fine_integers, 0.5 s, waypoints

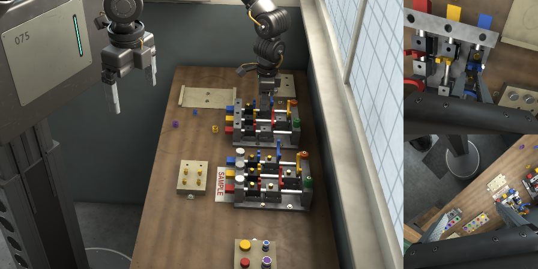R 312 42 406, 0 0 -100, 0 100 0, 110. L 370 596 65, 0 0 -100, -47 88 0, 24. Base. Camera 875 -576 964, -42 65 -63, 84 54 0
31178,4228,40567,-43,31388,44,11000,37022,59577,6521,-7652,30451,-72,2357,0,0,0

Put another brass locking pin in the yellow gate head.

31170,4238,40565,-43,31386,44,11000,36141,54109,11125,-4042,31161,34,2357,-3,1,2
